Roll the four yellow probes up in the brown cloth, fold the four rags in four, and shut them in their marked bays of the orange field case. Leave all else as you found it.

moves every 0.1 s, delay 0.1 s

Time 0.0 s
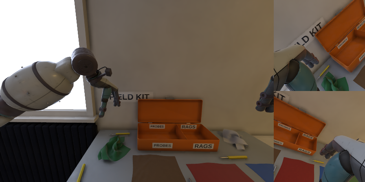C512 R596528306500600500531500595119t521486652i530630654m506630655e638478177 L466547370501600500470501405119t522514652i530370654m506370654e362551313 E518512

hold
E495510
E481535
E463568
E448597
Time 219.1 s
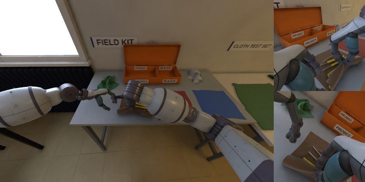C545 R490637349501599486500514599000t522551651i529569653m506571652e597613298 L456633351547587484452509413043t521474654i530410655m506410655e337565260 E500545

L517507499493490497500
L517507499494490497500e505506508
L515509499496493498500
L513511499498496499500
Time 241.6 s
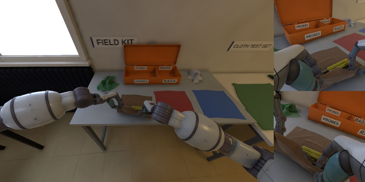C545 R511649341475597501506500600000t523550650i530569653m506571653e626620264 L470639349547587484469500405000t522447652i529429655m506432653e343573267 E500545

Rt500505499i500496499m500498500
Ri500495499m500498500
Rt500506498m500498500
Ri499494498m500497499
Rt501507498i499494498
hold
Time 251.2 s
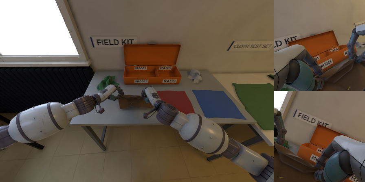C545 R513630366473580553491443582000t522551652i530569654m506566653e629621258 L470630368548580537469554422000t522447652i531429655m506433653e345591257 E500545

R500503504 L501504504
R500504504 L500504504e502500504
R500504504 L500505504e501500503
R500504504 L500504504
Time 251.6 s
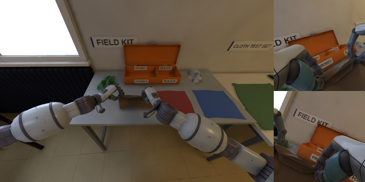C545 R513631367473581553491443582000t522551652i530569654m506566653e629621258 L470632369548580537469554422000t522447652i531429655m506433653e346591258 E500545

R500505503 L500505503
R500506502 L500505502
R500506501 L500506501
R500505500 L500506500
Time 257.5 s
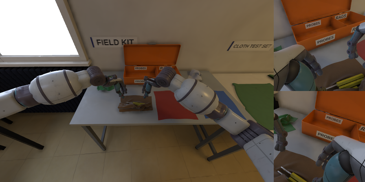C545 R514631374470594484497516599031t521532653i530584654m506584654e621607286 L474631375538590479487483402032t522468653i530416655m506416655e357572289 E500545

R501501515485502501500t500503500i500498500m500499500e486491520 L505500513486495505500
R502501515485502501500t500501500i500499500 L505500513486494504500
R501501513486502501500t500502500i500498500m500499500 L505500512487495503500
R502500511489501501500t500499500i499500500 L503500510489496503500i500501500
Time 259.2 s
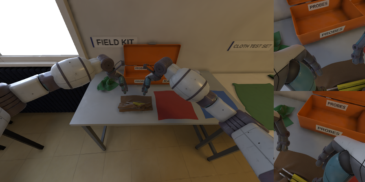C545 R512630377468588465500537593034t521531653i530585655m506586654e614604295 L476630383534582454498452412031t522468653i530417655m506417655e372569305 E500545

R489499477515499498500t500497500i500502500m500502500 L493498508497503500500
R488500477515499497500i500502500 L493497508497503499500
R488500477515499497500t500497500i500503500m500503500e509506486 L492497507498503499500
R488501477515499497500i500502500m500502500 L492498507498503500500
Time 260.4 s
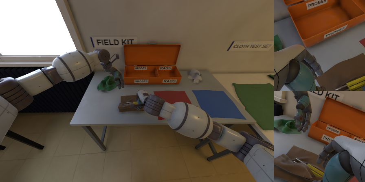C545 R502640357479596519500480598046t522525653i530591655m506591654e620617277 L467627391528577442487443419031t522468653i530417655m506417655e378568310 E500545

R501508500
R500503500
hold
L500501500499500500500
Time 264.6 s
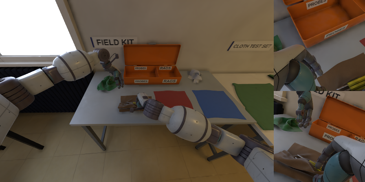C545 R502644357479596520500479598015t522541652i530575654m506579654e619619275 L466627392527576441486442419031t522468653i530417655m506417655e378568310 E500545

R500500501t500499500i500501500m500499500
Rt501506499i500496499m500498499
Rt500501500i500499500m500498500
Rt500501500m500499500
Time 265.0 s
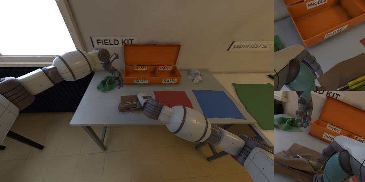C545 R502644357479596520500479598011t522543652i530573654m506576654e619619275 L466627392527576441486442419031t522468653i530417655m506417655e378568310 E500545

Rt500505499i500497499m500497500
Rt500497500i500501500m500501500
Rt500501500i500499500m500499500
Rt499497501i500502501
Rt500501501i500498501m500496500
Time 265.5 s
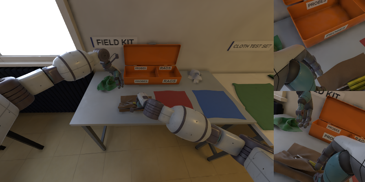C545 R502644357479596520500479598009t522543652i530572654m506575654e619619275 L466627392527576441486442419031t522468653i530417655m506417655e378568310 E500545

Rt500502500i500499500m500499500
Rt500500501i500499500
Rt499500500i500499500m500501500
Rt500504499i500496499m500498500
Rt500502500i500499500m500499500
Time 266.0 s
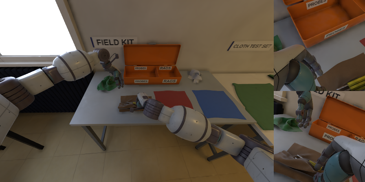C545 R502644357479596520500479598008t521544653i530571655m506573654e619619275 L466627392527576441486442419031t522468653i530417655m506417655e378568310 E500545

Rt500504500i500497500m500496500
Ri500497501m500496501
Rt500504500i500495500m500496500
Rt500504500i500494500m500495500
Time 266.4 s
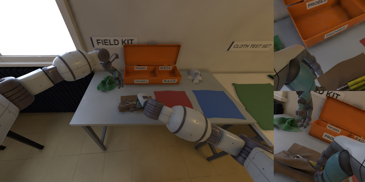C545 R502644357479596520500479598000t521548653i530567655m506569655e619619275 L466627392527576441486442419031t522468653i530417655m506417655e378568310 E500545

Rt500504500i500494499m500495500
Rt500505500m500495500
Rt500504499m500499499
Rt501510497i500491497m500498499
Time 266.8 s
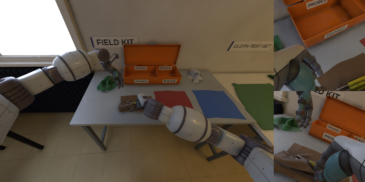C545 R502644357479596520500479598000t521548654i530566656m506563655e619619275 L466627392527576441486442419031t522468653i530417655m506417655e378568310 E500545

Rt502515495i499487496m500497498
Rt502518494i499485495m500496498
hold
Rm501496498
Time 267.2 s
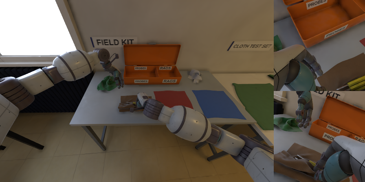C545 R502644357479596520500479598000t520548654i530564655m506562654e619619275 L466627392527576441486442419031t522468653i530417655m506417655e378568310 E500545

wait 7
R500498501
R500497501
R500494502
R500492502
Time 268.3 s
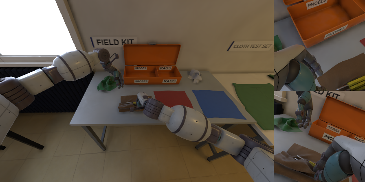C545 R502643357479596520500479598000t520548654i531564655m506562654e619618276 L466627392527576441486442419031t522468653i530417655m506417655e378568310 E500545

R500490503
R500489504
R500488504e501493508
R501487504
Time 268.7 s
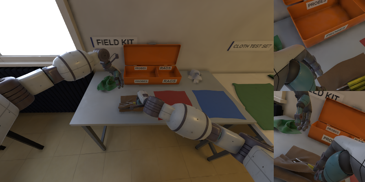C545 R502639358479596520500479598000t520548654i531564655m506562654e619617277 L466627392527576441486442419031t522468653i530417655m506417655e378568310 E500545

R501489503
R500491503
R499493502
R500495501
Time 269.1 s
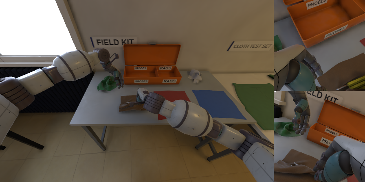C545 R502635360479596520500479598000t520548654i531564655m506562654e619615280 L466627392527576441486442419031t522468653i530417655m506417655e378568310 E500545

hold
hold
R500500500
hold
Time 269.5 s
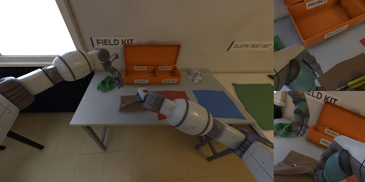C545 R502634360479596520500479598000t520548654i531564655m506562654e619615280 L466627392527576441486442419031t522468653i530417655m506417655e378568310 E500545

hold
hold
hold
hold
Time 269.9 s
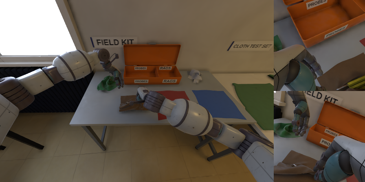C545 R502634360479596520500479598000t520548654i531564655m506562654e619615280 L466627392527576441486442419031t522468653i530417655m506417655e378568310 E500545

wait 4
R500500498
R500501496
R499501493
R499501491
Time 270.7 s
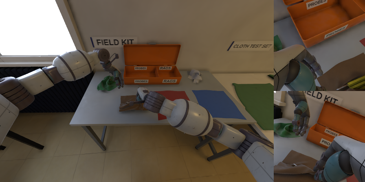C545 R502634359479596520500479598000t520548654i531564655m506562654e619615280 L466627392527576441486442419031t522468653i530417655m506417655e378568310 E500545

R498502488
R499503486
R499504485
R499504485e503502495
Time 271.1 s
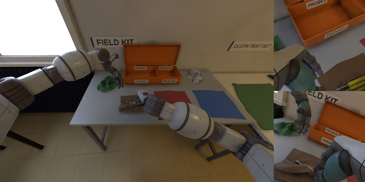C545 R501635354479596520500479598000t520548654i531564655m506562654e620617277 L466627392527576441486442419031t522468653i530417655m506417655e378568310 E500545

R499505486
R499505486
R499506486
R499507486
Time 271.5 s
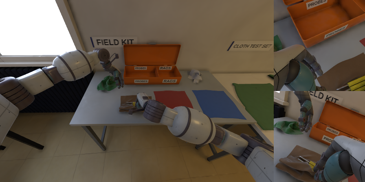C545 R501636349479596520500479598000t520548654i531564655m506562654e620618275 L466627392527576441486442419031t522468653i530417655m506417655e378568310 E500545

R499507488
R499506490
R500504493
R500503495
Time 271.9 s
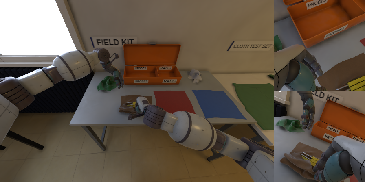C545 R500639343479596520500479598000t520548654i531564655m506562654e621620272 L466627392527576441486442419031t522468653i530417655m506417655e378568310 E500545

hold
hold
R500500500
hold
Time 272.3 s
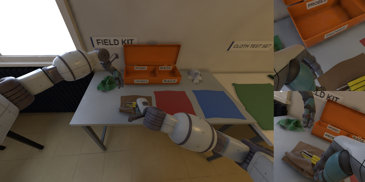C545 R500640342479596520500479598000t520548654i531564655m506562654e621620271 L466627392527576441486442419031t522468653i530417655m506417655e378568310 E500545

hold
R500500499 L502501499
L506502499500500501500t500499500m500501500
R500500498 L510505498499500502500t500497500i500502500
R500500498 L514506497499500502500t500499500i500501500m500501500
R500501498 L518509496499500503500t500499500i500502500m500501500
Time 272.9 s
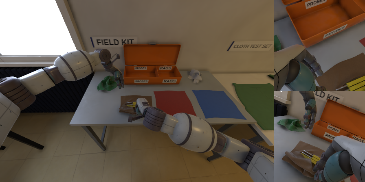C545 R501640342479596520500479598000t520548654i531564655m506562654e621620271 L468628391527576441487442420029t522467653i530417655m506417655e380568311 E500545

R500501497 L521509495499500503500i500501500e513500509
R500500497 L522510495498499504500t500498500i500502500m500501500e515499509
R500500497 L522509495498499504500t500499500i500501500m500501500e515500509
R500500497 L521510495498500504500t500498500i500502500
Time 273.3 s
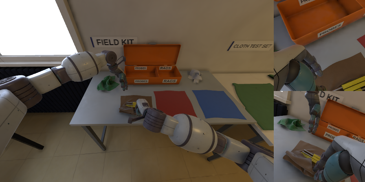C545 R500640341479596520500479598000t520548654i531564655m506562654e621621271 L476631390524576439490440421026t522466653i530419655m506418655e385568314 E500545

R500501496e502499500 L521511495498500503500t499499500i500500499m500501500
R500500497 L522509495499500503500i500499500
R500500497 L522510494499500504500i500500501m500501500
R500501496 L522511494498499504500t500498500i500502500
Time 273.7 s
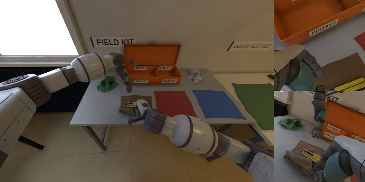C545 R500640340479596521500479598000t520548654i531564655m506562654e621620270 L485635387520575437493437422024t521464653i530420654m506419655e391569318 E500545

R500500497 L522510495498499503500t500499500i500501500m500501500
R500501497 L521510496499500503500i500501500m500501500
R500501497 L521510495499500504500m500501500
R500501497 L519509495499500504500t500497499i500503499
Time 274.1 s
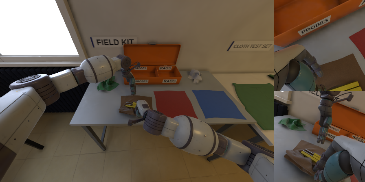C545 R500640338479596520500479598000t520548654i531564655m506562654e621621270 L494640385517574436497435424022t521463653i530421655m506420654e399571321 E500545

R500500497 L517507496499500503500t500499500i500501500m500501500e515499506
L512505497
R500500499 L508503499499500501500t500501501i500499500
L503502499
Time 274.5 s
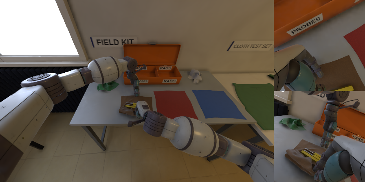C545 R500641337479596520500479598000t520548654i531564655m506562654e621621269 L500643384514574434499434425019t521462653i530422655m506421654e405572323 E500545

hold
hold
hold
L500499499498500500500
L499498498496500500500
